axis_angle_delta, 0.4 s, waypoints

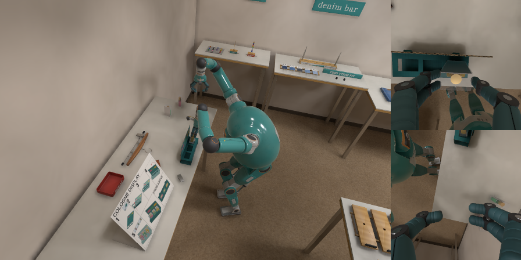R 361 -248 311, -1 0 -100, 100 -5 -1, 42, tips 0 -30 129, 12 29 130, -12 29 131. L 411 25 150, 14 -14 -98, -31 -95 9, 53, tips 0 36 146, 12 -35 147, -12 -35 146. Base. Camera 581 1285 1307, -10 -74 -67, -99 9 6

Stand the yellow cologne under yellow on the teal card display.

right position: 0.0 0.0 0.0; rotation: -0.77 -0.64 0.01 0.4; gripper: 4.2; thumb: 0.0 0.0 0.0; index: 0.0 0.0 0.0; middle: 0.0 0.0 0.0
left position: -0.3 0.6 -0.3; rotation: -0.07 -0.13 0.99 0.6; gripper: 3.8; thumb: 0.0 -1.1 -0.2; index: 0.0 0.8 -0.1; middle: 0.0 0.8 -0.1
base: 0.0 0.0 0.0
